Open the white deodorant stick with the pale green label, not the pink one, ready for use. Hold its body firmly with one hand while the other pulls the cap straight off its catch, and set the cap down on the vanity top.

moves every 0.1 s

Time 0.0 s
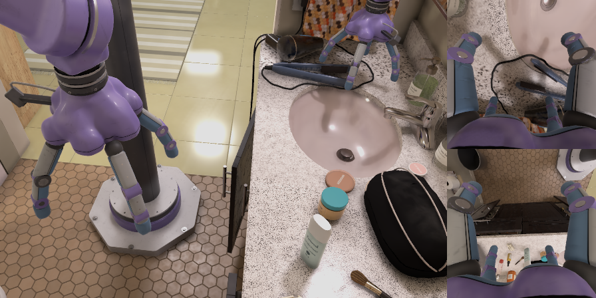C544 R458613349500600500581500558195t500390679i609500679m500609679r391500679 L607653500500600500453500412195t500610679i610500679m500390679r390500679

Rt500501500i499500500m500499500r501500500 Lt500499500i499500500m500501500r501500500
R501501500501501499500t500512500i488500500m500488500r512500500 L499499499500501500500t500488500i488500500m500512500r512500500
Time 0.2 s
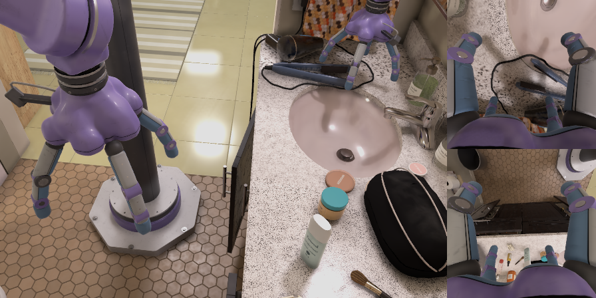C544 R458613349500600500582499558195t500392679i608500679m500608679r392500679 L607653500500600500453500412195t500608679i609500679m500391679r391500679

R504503501502502498500 L499498498499502501500i488500500m500512500r512500500
R508506501503504495500t500510499i490500499m500490499r510500499 L497495495499504502500t500490500i489500500m500511500r511500500
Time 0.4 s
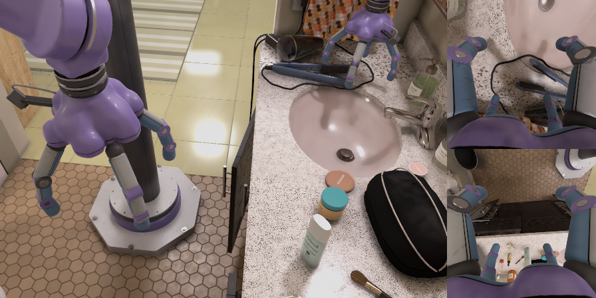C544 R459613350502600502583497556176t500402679i598500679m500598679r402500679 L607652499499600499452499413177t500598679i598500679m500402679r402500679

R514508501504506491500t500506499i490500499m500490499r510500499 L495492494498506503500t500494500i489500500m500511500r511500500
R518511501507508488500t500505500i489500500m500489500r511500500 L491488490497508505500t500495500i489500500m500511500r511500500
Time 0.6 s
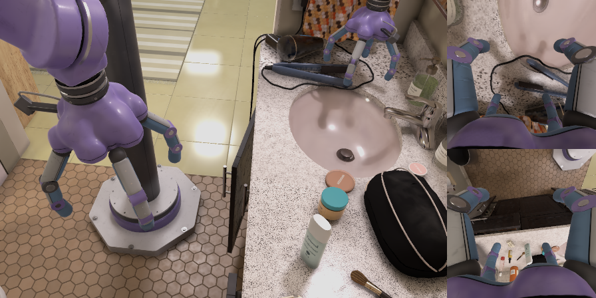C544 R462615350510599505585489552166t500406679i592500679m500592679r408500679 L605650498497600498447496415166t500594679i592500679m500408679r408500679

R521512501508509487500t500505500i488500500m500488500r512500500 L491485488496511506500t500495500i489500500m500511500r511500500
R522513502508510486500t500507500i487500500m500487500r513500500 L491484487496513506500t500493500i489500500m500511500r511500500
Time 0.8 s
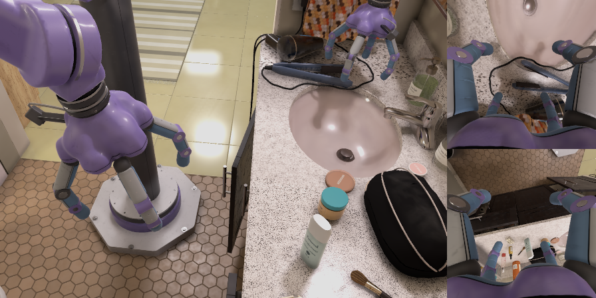C544 R467618350520598510587478545155t500409679i584500679m500584679r416500679 L603647495492600495440492420156t500591679i585500679m500415679r415500679

R522513502508511485500t500508500i488500500m500488500r512500500 L490483487496513505500t500492500i489500500m500511500r511500500
R522513502509511485500t500509500i488500500m500488500r512500500 L490483487495513505500t500492500i489500500m500511500r511500500
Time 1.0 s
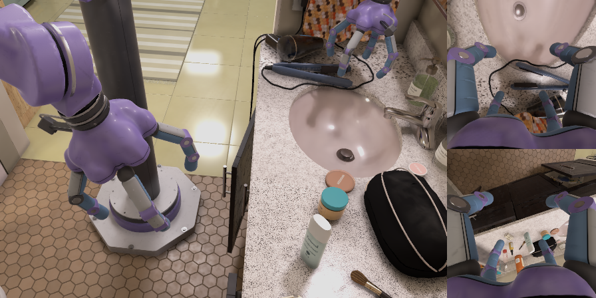C544 R472620351531594514587466536142t500415679i577500679m500577679r423500679 L601643492488599493433487427144t500585679i578500679m500422679r422500679

R522513503509510485500t500509500i488500500m500488500r512500500 L491484487495513504500t500491500i489500500m500511500r511500500
R521512504509510485500t500509500i488500500m500488500r512500500 L491485488494513504500t500491500i488500500m500512500r512500500
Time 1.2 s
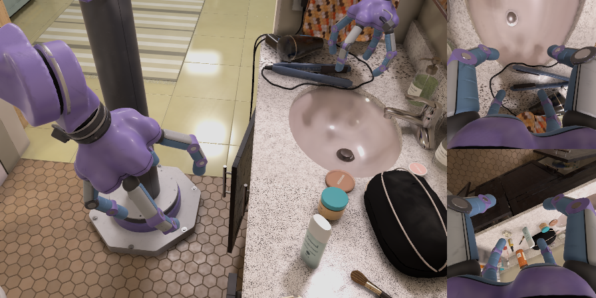C544 R476622352539591517586458529132t500419679i571500679m500571679r429500679 L599641490486599492428484432135t500581679i573500679m500427679r427500679

R519512504509510485500t500509500i488500500m500488500r512500500 L490484487494513504500t500491500i488500500m500512500r512500500
R519512504508510486500t500509500i488500500m500488500r512500500 L491485487494514503500t500491500i488500500m500512500r512500500
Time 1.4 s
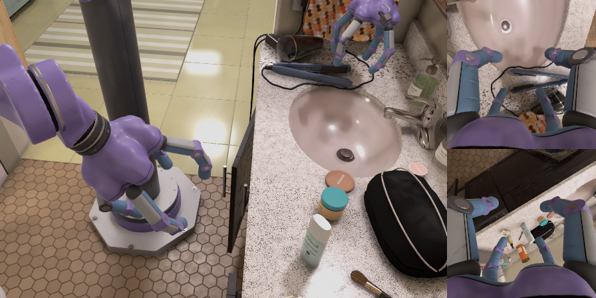C544 R481625353552583519582445518116t500427679i562500679m500562679r438500679 L597636486481598488421478443118t500574679i564500679m500436679r436500679

R519512505508510485500t500511500i488500500m500488500r512500500 L491487486493514503500t500489500i488500500m500512500r512500500
R518511505508510485500t500512500i488500500m500488500r512500500 L491487486493513502500t500489500i488500500m500512500r512500500
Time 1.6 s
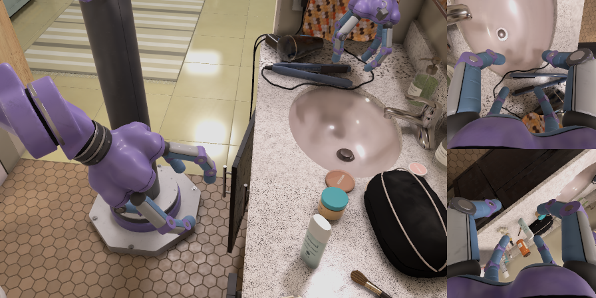C544 R486627354562576520576436508101t500434679i555500679m500555679r445500679 L595634483478596485416474453104t500567679i557500679m500443679r443500679

R518510506508511485500t500512500i488500500m500488500r512500500 L491487486493512502500t500488500i487500500m500513500r513500500
R517510506508511485500t500512500i488500500m500488500r512500500 L491488486492513502500t500488500i487500500m500513500r513500500
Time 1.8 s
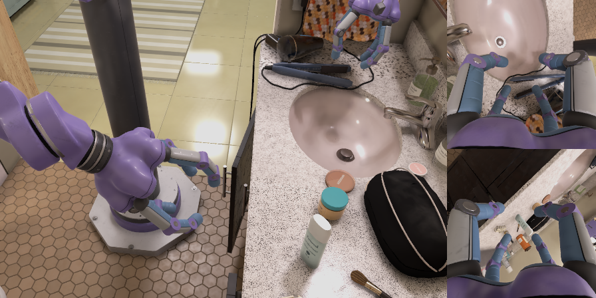C544 R490629355571568519570428499086t500442679i547500679m500547679r453500679 L593631480476595482412471462088t500559679i549500679m500451679r451500679

R516509506507511484500t500512500i489500500m500489500r511500500 L490488487492513501500t500487500i487500500m500513500r513500500
R514508506507511485500t500512500i495500500m500495500r505500500 L489489486492512501500t500487500i493500500m500507500r507500500
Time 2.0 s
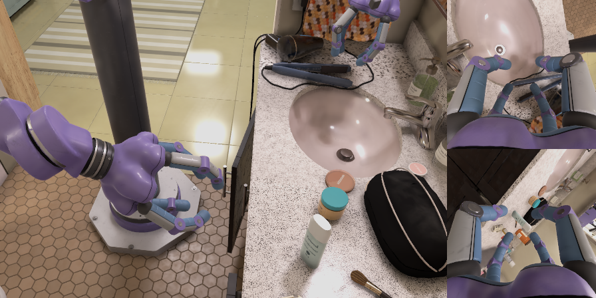C544 R493630356579559516561421490072t500450679i541500679m500541679r459500679 L590628477474594479409468472072t500551679i541500679m500459679r459500679

R513508506506512485500t500512500i496500500m500496500r504500500 L490490485491512501500t500487500i494500500m500506500r506500500
R512507506506513485500t500501500 L489491485490512501500t500487500i496500500m500504500r504500500
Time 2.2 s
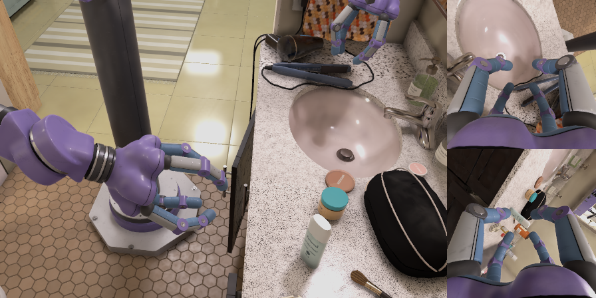C544 R496632357586549511551416481063t500457679i539500679m500539679r461500679 L588626474471592475407466483061t500542679i539500679m500461679r461500679

R510507505505513486500t500504498i488500496m500488496r512500496 L488491485490511501500t500494497i489500496m500511496r511500496
R510506505505513487500t500505500i499500500m500499500r501500500 L487492485490511500500t500496499i498500499m500502499r502500499
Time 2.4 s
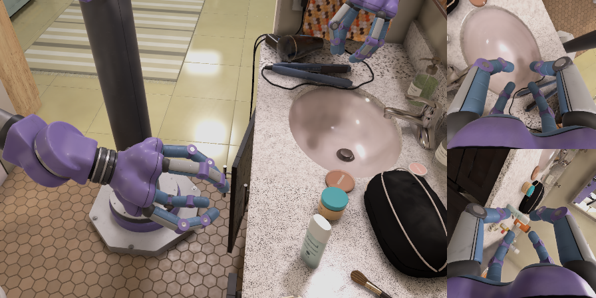C544 R498633357591541505540412473057t500457678i534500677m500534677r466500677 L585624471468590471407465493051t500537678i533500677m500467677r467500677

R510505506505514487500t500508498i492500497m500492497r508500497 L487492484490511500500t500498500
R509505506505515488500t500512496i485500494m500485494r515500494 L486493484490511501500
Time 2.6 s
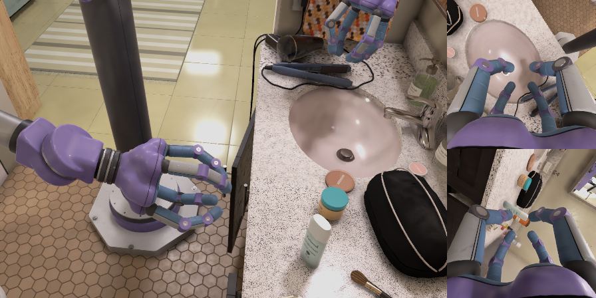C544 R500633358595532496529410466049t500463677i532500677m500532677r468500677 L582622467466588467406465503051t500536678i535500678m500465678r465500678

R508505506505515489500t500500501i501500500m500501500r499500500 L486493484489510501500
R508504506505516490500i510500504m500510504r490500504 L485494484488510501500i501500501r499500501
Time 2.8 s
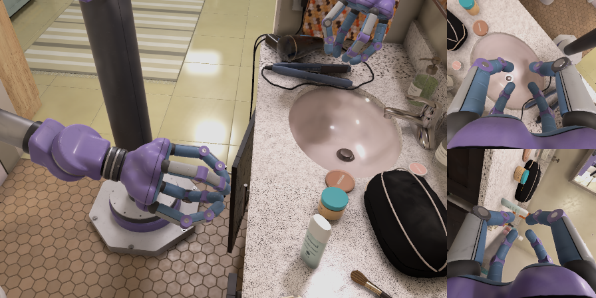C544 R502634359596526489520410462039t500467676i525500674m500525674r475500674 L580621464463586464407465511051t500536679i535500678m500465678r465500678

R509504507505516490500t500495503 L484495483488509500500
R510503507506517491500 L483496483488508501500
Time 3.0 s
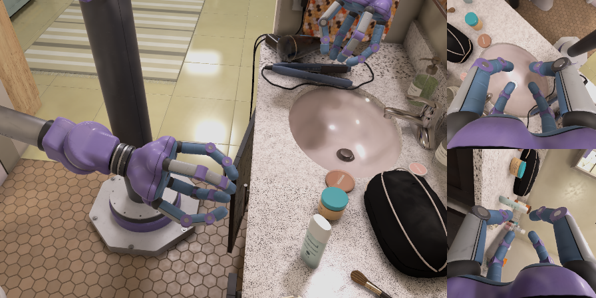C544 R504635360595519476506411456055t500462679i537500679m500537679r463500679 L575620460460582458408467522051t500536679i536500679m500465678r464500679

R510502508506517492500 L483496483487508501500
R512502509507517494500i501500500m500501500r499500500 L484496483487508501500
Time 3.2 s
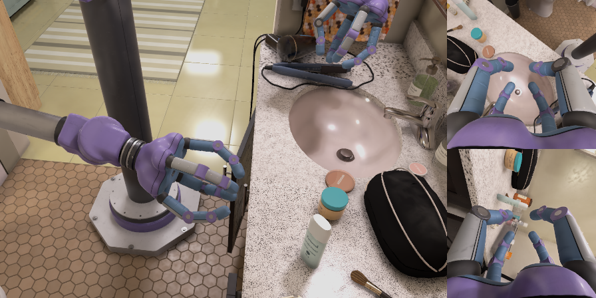C544 R506635361592515465496413451057t500461679i538500679m500538679r462500679 L571619456457577453410469531051t500536679i536500679m500465678r464500679

R514502509507517495500 L483498483487508501500
R516502510508517496500 L484498483486507501500
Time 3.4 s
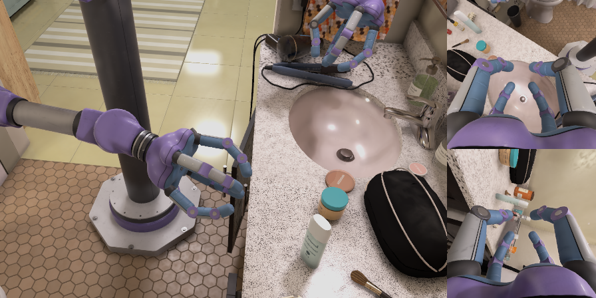C544 R509636363588514454486416448057t500461679i538500679m500538679r462500679 L568618452453572449413471539051t500536679i536500679m500465678r464500679

R518501509508516496500 L485499483486507501500
R521501508509516497500 L486500484487507501500
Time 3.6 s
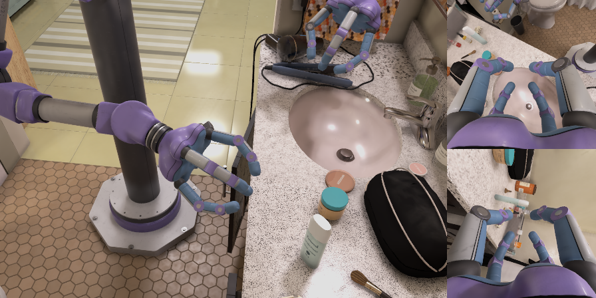C544 R513636364582515445478420445057t500461679i538500679m500538679r462500679 L564618448450567444415475546051t500536679i536500679m500465678r464500679

R523503507510516498500 L487501484488507501500
R525504507510516499500 L489501486489508500500
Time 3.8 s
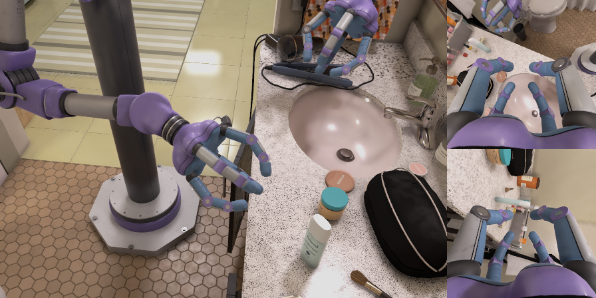C544 R518637366576518437470424442057t500461679i538500679m500538679r462500679 L562618445447561442418479553051t500536679i536500679m500465678r464500679

R527507504510516500500 L490501488490509500500
R528510501510516500500 L492500490491509500500
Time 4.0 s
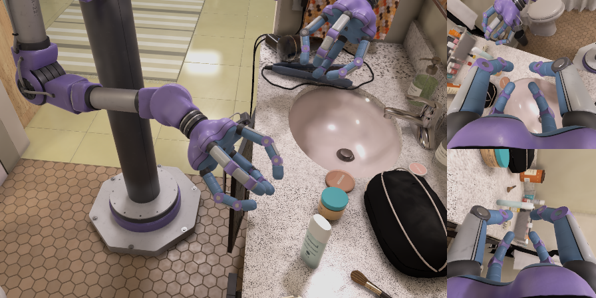C544 R522638366570521432465427441057t500461679i538500679m500538679r462500679 L560618443444558441421482558051t500536679i536500679m500465678r464500679

R527512499508515501500 L494500493493509500500
R523513497506514501500 L495500495495507500500
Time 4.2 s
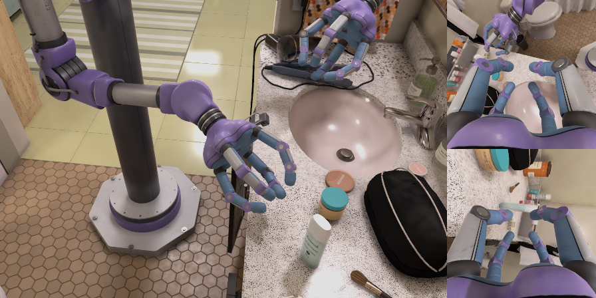C544 R529641365560527425457431441057t500461679i538500679m500538679r462500679 L558618441439555443426486566051t500536679i536500679m500465678r464500679

R518512496503512501500 L495500495495505500500
R513509496501509501500 L496500496496503500500
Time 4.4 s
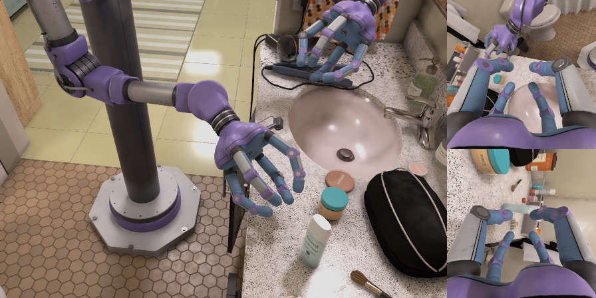C544 R531643364555528421453432443057t500461679i538500679m500538679r462500679 L557618441438553443427488568051t500536679i536500679m500465678r464500679

R508506496501506500500 L497500497497502500500
R504503497500503500500 L498500498
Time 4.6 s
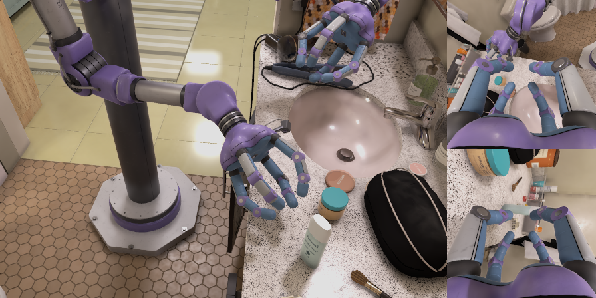C544 R533645363551529419450433445057t500461679i538500679m500538679r462500679 L556617440436551442429490569051t500536679i536500679m500465678r464500679

hold
hold
hold
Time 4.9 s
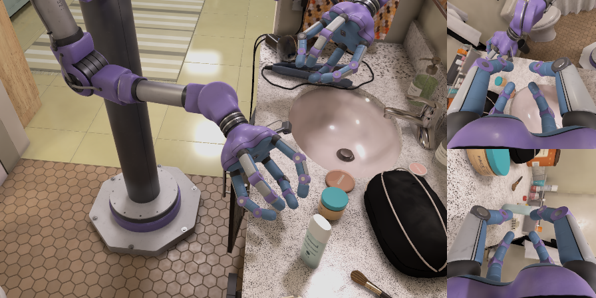C544 R534645363550529418451432446057t500461679i538500679m500538679r462500679 L556617440436551442429490569051t500536679i536500679m500465678r464500679

R502502496
R505506492
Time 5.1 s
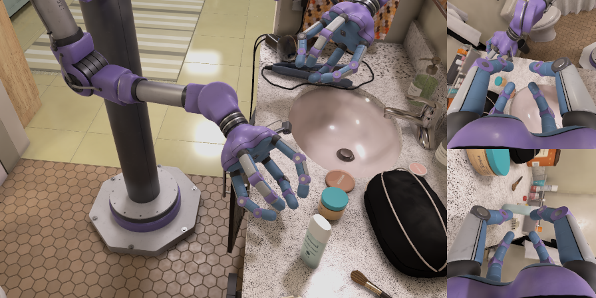C544 R534645363550529418451432446057t500461679i538500679m500538679r462500679 L556617440436551442429490569051t500536679i536500679m500465678r464500679

R511511484
R516514478
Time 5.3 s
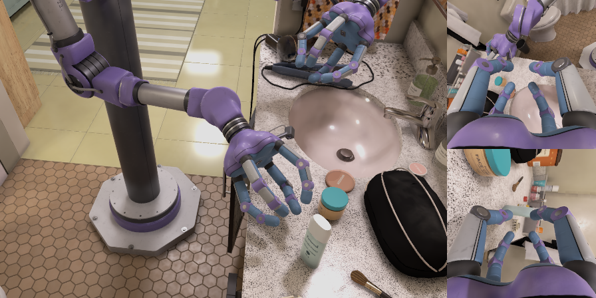C544 R536647360550529418450432446057t500461679i538500679m500538679r462500679 L556617440437551442429490569051t500536679i536500679m500465678r464500679

R518515473
R517515473501499500500
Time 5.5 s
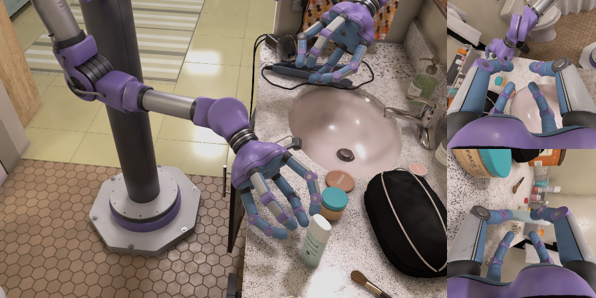C544 R540651354550529418450432446057t500461679i538500679m500538679r462500679 L556618440437551442429490569051t500536679i536500679m500465678r464500679

R515512476
R512509481
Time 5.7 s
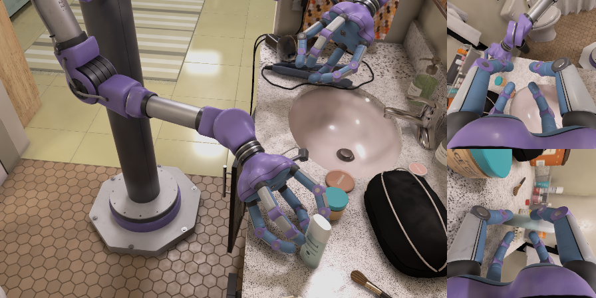C544 R543653349551529419451432445057t500461679i538500679m500538679r462500679 L556618440437552442429490569051t500536679i536500679m500465678r464500679

R508506488
R505504493
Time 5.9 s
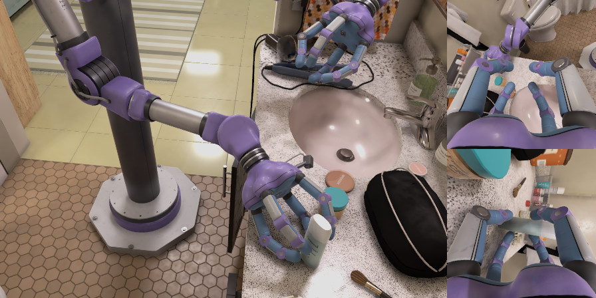C544 R545655346551529419451432445057t500461679i538500679m500538679r462500679 L556618440437551442429490569051t500536679i536500679m500465678r464500679

hold
hold
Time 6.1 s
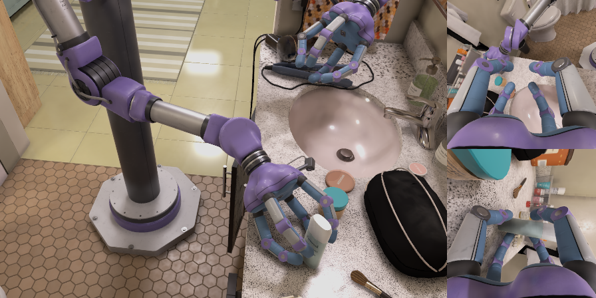C544 R546655345551529419451433445057t500461679i538500679m500538679r462500679 L556618440437551442429490569051t500536679i536500679m500465678r464500679

hold
R500500499t500506500i494500500m500494500r506500500
R501500499t500512500i488500500m500488500r512500500
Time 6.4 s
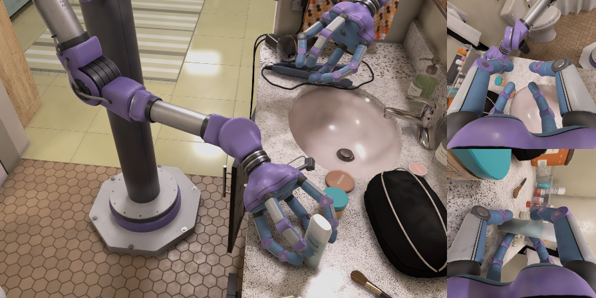C544 R546655345551529419451433445057t500462679i538500679m500538679r462500679 L556618440436551442429490569051t500536679i536500679m500465678r464500679

Rt500512500i487500500m500487500r513500500
Rt500502499i497500499m500497499r503500499
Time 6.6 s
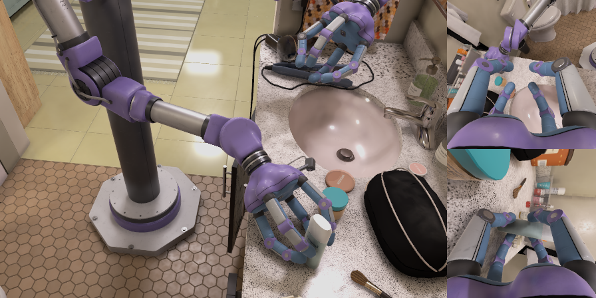C544 R546655345551529419451433445041t500470679i531500679m500531679r469500679 L556618440436551442429490569051t500536679i536500679m500465678r464500679

Rt500505498i493500497m500493497r507500497
Rt500506497i493500496m500493496r508500496
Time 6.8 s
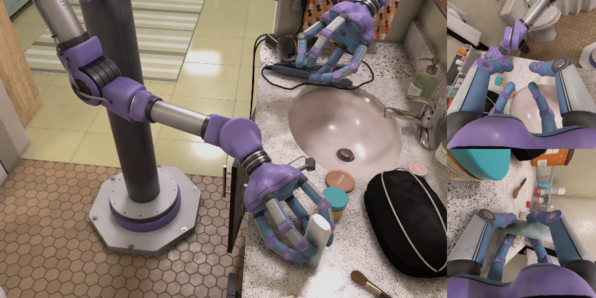C544 R546655345551529419451433445036t500472678i527500678m500527678r472500679 L556618440436551442429490569051t500536679i536500679m500465678r464500679

Rm500493497
Rt500504498
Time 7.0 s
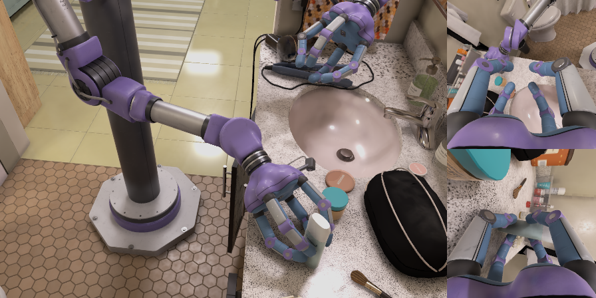C544 R546655345551529419451433445033t500473678i526500678m500526678r473501678 L556618440436551442429490569051t500536679i536500679m500465678r464500679

hold
R500497500
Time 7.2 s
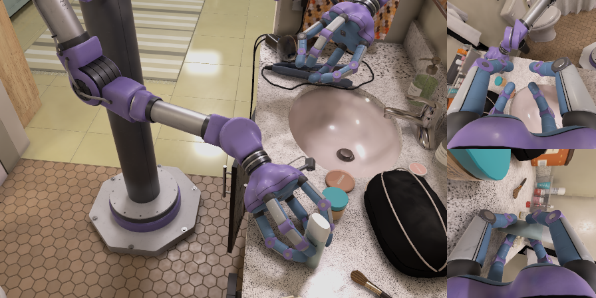C544 R546655345551529419451433445033t500473678i526500678m500526678r473501678 L556618440436551442429490569051t500536679i536500679m500465678r464500679

R500491500r507499497
R498483505499498501500
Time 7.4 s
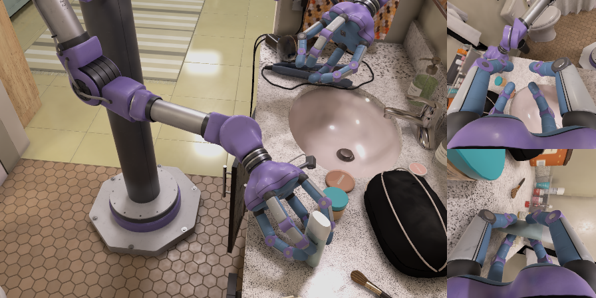C544 R546653345551529419451432445033t500473678i526500678m500526678r473500678 L556618440436551442429490569051t500536679i536500679m500465678r464500679

R494475512498495502500
R490476520496491503500
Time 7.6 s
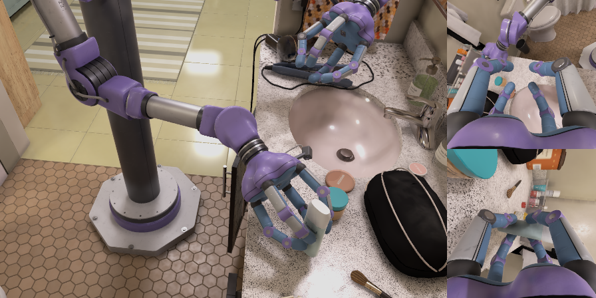C544 R544647348554529421455431444033t500473678i526500678m500526678r473500678 L556618440436551442429490569051t500536679i536500679m500465678r464500679

R488482527495486505500
R488489531494484506500
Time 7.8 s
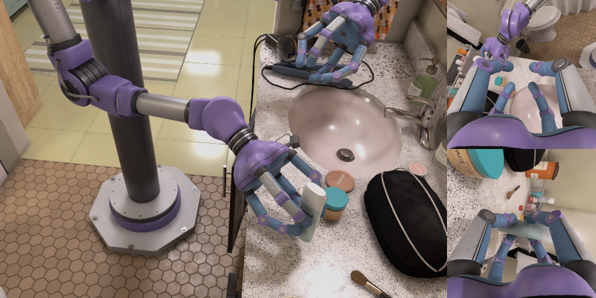C544 R542644355561528426464427442033t500473678i526500678m500526678r473500678 L556618440436551442429490569051t500536679i536500679m500465678r464500679

R489492533493483506500
R490495534493482506500
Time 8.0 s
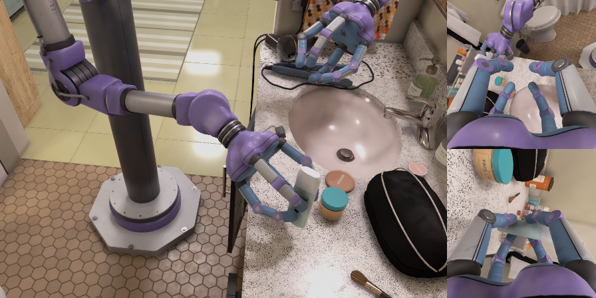C544 R540642362568528433475422442033t500473678i526500678m500526678r473500678 L556618440436551442429490569051t500536679i536500679m500465678r464500679

R491497534493482506500
R493498535493482506500
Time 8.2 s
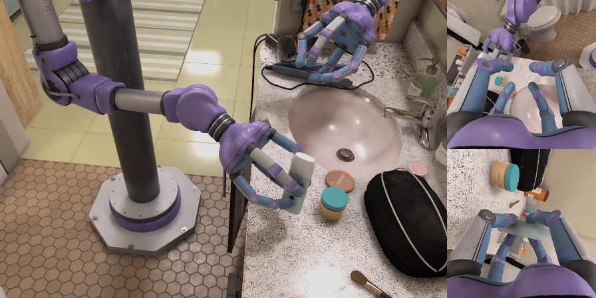C544 R538642370575528440486419444033t500473678i526500678m500526678r473500678 L556617440436551442429490569051t500536679i536500679m500465678r464500679

R495498535493482506500
R496498535494482506500
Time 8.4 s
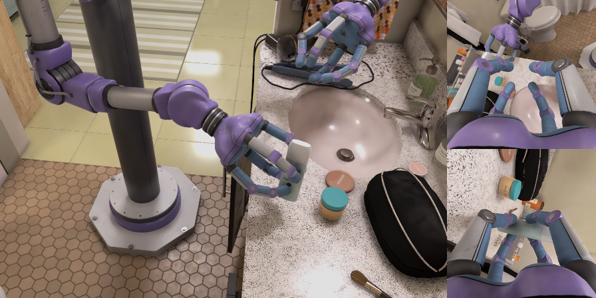C544 R538641377581529449497415447033t500473678i526500678m500526678r473500678 L556618440436551442429490569051t500536679i536500679m500465678r464500679

R497499535494482506500
R499499535494482506500
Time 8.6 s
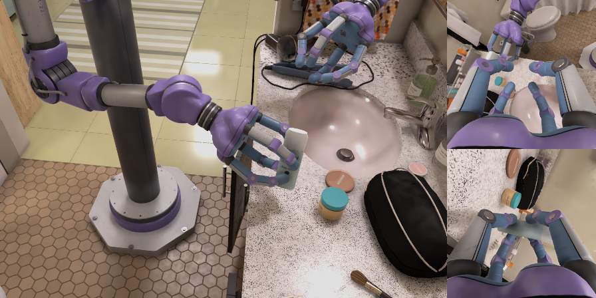C544 R537641385585531458507413451033t500473678i526500678m500526678r473500678 L556618440436551442429490569051t500536679i536500679m500465678r464500679

R501499535494482506500
R502498535494482506500
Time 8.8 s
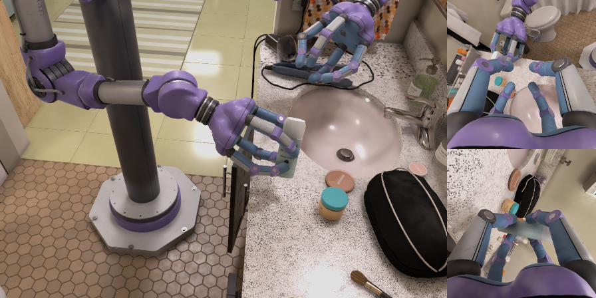C544 R538641393589533467517412456033t500473678i526500678m500526678r473500678 L556618440436551442429490569051t500536679i536500679m500465678r464500679

R503499535494482507500i495501498m501495498r507499497
R505499535494482507500
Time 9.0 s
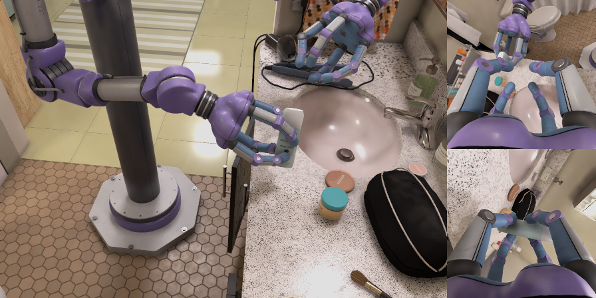C544 R538641401590536477526411463033t500473678i526500678m500526678r473500678 L556618440436551442429490569051t500536679i536500679m500465678r464500679

R507497535494482506500
R507496533494483506500
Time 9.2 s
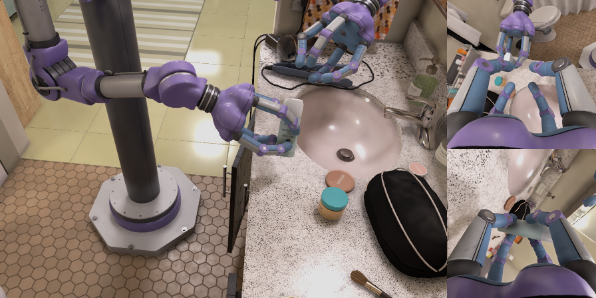C544 R540640408591539486534410471033t500473678i526500678m500526678r473500678 L556618440436551442429490569051t500536679i536500679m500465678r464500679

R507496530495484506500
R507497526496486505500
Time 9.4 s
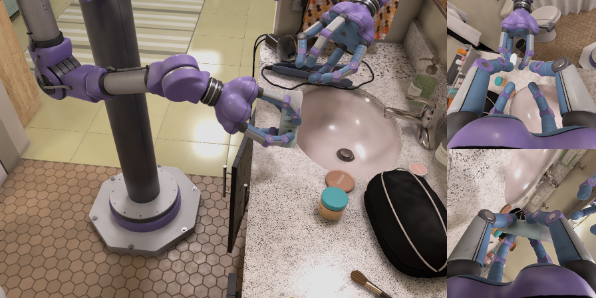C544 R541639415590542494540411479033t500473678i526500678m500526678r473500678 L556618440436551442429490569051t500536679i536500679m500465678r464500679

R507497520496489504500
R505497514497492503500
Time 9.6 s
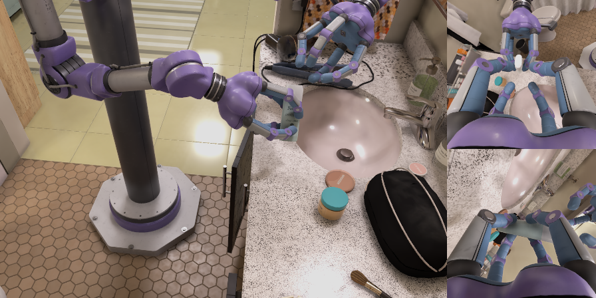C544 R543639419590545499544411484033t500473678i526500678m500526678r473500678 L556618440436551442429490569051t500536679i536500679m500465678r464500679

R503498509499494502500
R502499505
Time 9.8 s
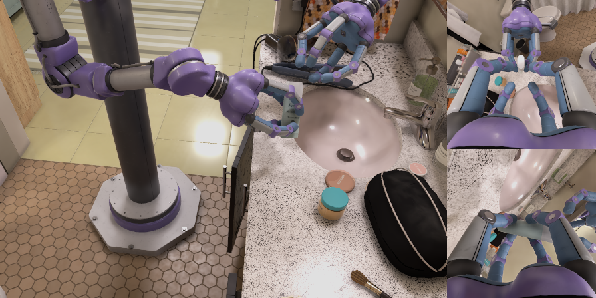C544 R543638420589545502545412486033t500473678i526500678m500526678r473500678 L556618440436551442429490569051t500536679i536500679m500465678r464500679

R501500502500499501500
R500500501
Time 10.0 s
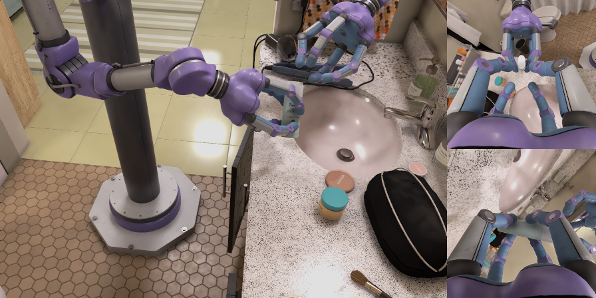C544 R543638421589546502546412487033t500473678i526500678m500526678r473500678 L556618440436551442429490569051t500536679i536500679m500465678r464500679

hold
hold
L496502498
